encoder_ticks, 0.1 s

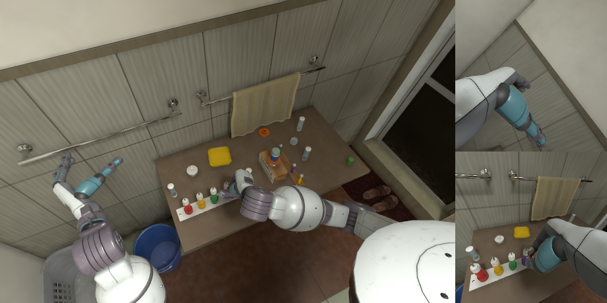R joints 50 18 -54 127 -4 -112 100, 581 44 216, 26 33 -91, 77 -64 -1, 0, tips 21 46 153, 25 72 155, 9 56 79. L joints 35 20 23 133 24 -68 89, 680 406 525, 85 -52 -10, -52 -86 3, 119, tips 21 13 152, 30 -130 154, 6 -130 154. Torso joints 505. Base. Camera 176 224 1106, 53 -23 -82, -42 -91 -2
2612,2248,1436,3495,2002,778,3184,0,21,46,153,25,72,155,9,56,79,2448,2272,2308,3556,2324,1269,3055,119,21,13,152,30,-130,154,6,-130,154,505,0,0,2048

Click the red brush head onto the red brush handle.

2637,2194,1414,3433,2001,802,3181,0,22,56,149,26,61,151,9,55,79,2447,2271,2308,3555,2325,1270,3054,119,21,13,152,30,-130,154,6,-130,154,505,0,0,2048
